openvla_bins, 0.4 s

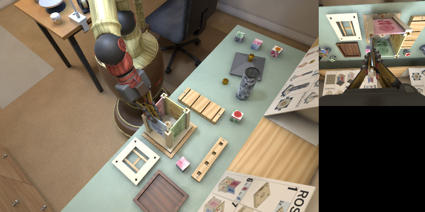R -17 40 728, 41 69 60, 65 -68 34, 3. Camera 848, -9 -51 -86

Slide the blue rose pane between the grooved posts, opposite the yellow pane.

131 145 156 128 128 128 0
